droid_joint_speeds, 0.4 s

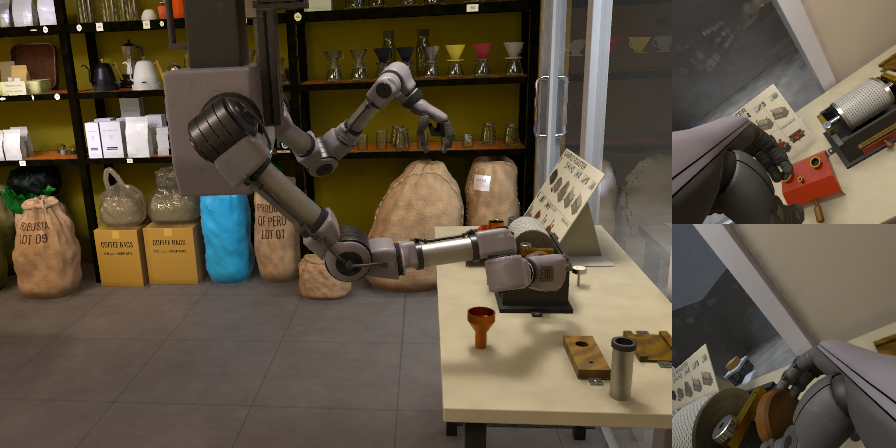R joints 35 -9 61 58 -47 10, 692 21 139, 7 96 -29, 100 -7 0, 51, tips 14 12 124, 23 77 125, 5 78 126, -12 43 56, -28 40 51. L joints 26 51 125 51 -101 27, 492 410 346, 1 -1 -100, -100 0 -1, 32, tips 15 -23 124, 23 -70 126, 5 -70 125, -11 -40 66, -27 -38 60. Torso joints 478. Base. Camera 306 -1441 662, -5 96 -27, 100 4 -5

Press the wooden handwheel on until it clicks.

[0.00, 0.00, 0.00, 0.00, 0.00, -0.01, 0.36, 0.002, -0.018, 0.000, 0.002, 0.023, 0.000, 0.000, 0.021, 0.001, 0.000, -0.003, 0.005, 0.000, -0.001, 0.005, 0.00, 0.00, 0.00, 0.00, 0.00, 0.00, 0.67, 0.000, 0.000, 0.000, 0.000, 0.000, 0.000, 0.000, 0.000, 0.000, 0.000, 0.000, 0.000, 0.000, 0.000, 0.000, 0.000, 0.000, 0.000, 0.000]
